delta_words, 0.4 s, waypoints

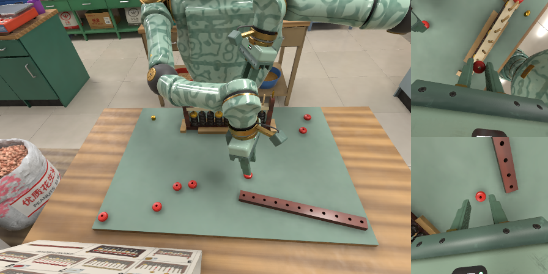R 81 492 356, 15 99 -7, -41 0 -91, 36. L 89 371 553, -25 96 -7, -27 0 96, 24. Base. Camera 563, -6 73 69, 100 8 0

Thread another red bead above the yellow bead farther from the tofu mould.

R right 1 down 19 near 1 tipaway 0 L left 1 down 21 tipaway 0 close 24 B499500500
